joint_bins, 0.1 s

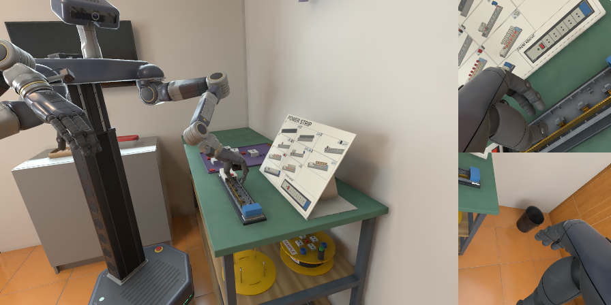R joints 85 81 -42 134 95 -100 35, 321 -261 313, 0 0 -100, 98 17 0, 96, tips 15 -12 123, 21 106 124, 4 106 125, -13 107 122, -28 104 102. L joints 18 91 -118 91 54 -85 125, 528 146 77, 5 9 -99, -73 -67 -10, 15, tips 15 -31 124, 24 -62 126, 6 -61 125, -10 -40 66, -21 -39 60. Torso joints 560. Base. Camera 911 -516 454, -50 80 -33, 86 51 -6

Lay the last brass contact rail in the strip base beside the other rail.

128 128 128 128 128 128 128 255 128 128 128 128 128 128 128 128 128 128 128 128 128 128 128 128 128 128 128 128 128 128 39 128 128 128 128 128 128 128 128 128 128 128 128 128 128 128 128 128 128 128
